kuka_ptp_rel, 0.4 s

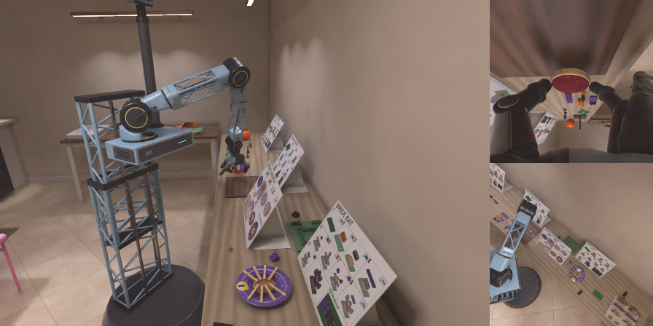R joints -50 66 28 111 -2 -12 -147, 148 669 77, -23 46 -86, -89 -45 0, 71, tips 0 -50 176, 30 113 166, 0 45 178, -30 111 167. Torso joints 720. Base. Camera 1153 -839 792, -50 80 -34, 85 53 -2

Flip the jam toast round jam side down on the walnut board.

PTP_REL {A1 3.60, A2 2.30, A3 4.08, A4 -2.93, A5 -10.73, A6 10.41, A7 -6.33}
GRIP(55.9)
